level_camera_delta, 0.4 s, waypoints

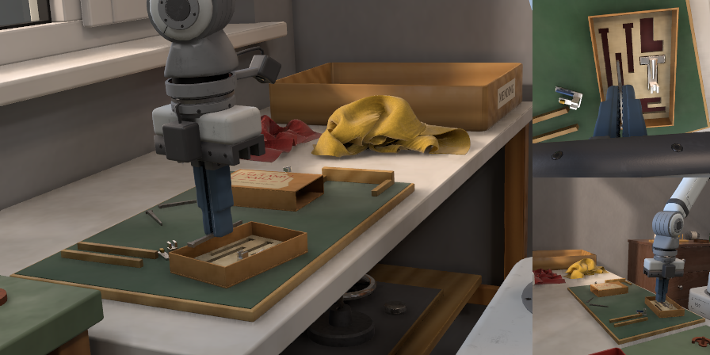R -66 265 872, 4 100 4, 75 0 -67, 3. Camera 321, -1 25 97, 100 6 0

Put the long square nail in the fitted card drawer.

R501522501500500500502
